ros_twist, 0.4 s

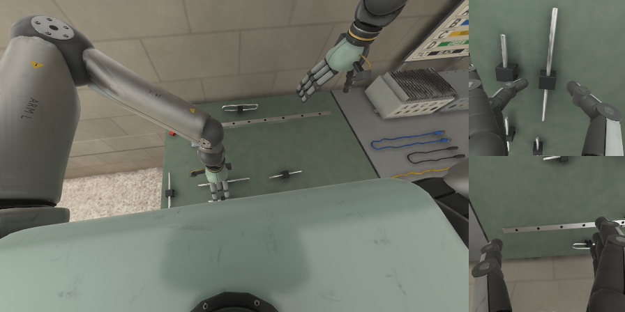R 473 -348 346, 1 0 -100, 0 100 0, 126, tips 0 -75 145, 23 74 147, 0 74 147, -23 74 147. L 318 26 72, -3 0 -100, 100 3 -3, 55, tips 0 38 145, 23 -98 133, 0 -35 147, -23 -98 133. Base. Camera 116 -10 700, 43 -6 -90, -14 -99 0

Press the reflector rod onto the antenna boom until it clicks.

right_twist: {linear: {x: 0.000, y: 0.000, z: 0.000}, angular: {x: 0.00, y: 0.00, z: 0.00}}
right_gripper: {position: 0.126}
right_thumb: {thumb_x: 0.000, thumb_y: 0.000, thumb_z: 0.000}
right_index: {index_x: 0.000, index_y: 0.000, index_z: 0.000}
right_middle: {middle_x: 0.000, middle_y: 0.000, middle_z: 0.000}
right_ring: {ring_x: 0.000, ring_y: 0.000, ring_z: 0.000}
left_twist: {linear: {x: 0.006, y: -0.036, z: -0.077}, angular: {x: -0.01, y: 0.01, z: 0.00}}
left_gripper: {position: 0.035}
left_thumb: {thumb_x: 0.000, thumb_y: -0.005, thumb_z: 0.000}
left_index: {index_x: 0.000, index_y: -0.001, index_z: 0.002}
left_middle: {middle_x: 0.000, middle_y: 0.008, middle_z: 0.000}
left_ring: {ring_x: 0.000, ring_y: -0.001, ring_z: 0.002}
cmd_vel: {linear: {x: 0.000, y: 0.000}, angular: {z: 0.000}}
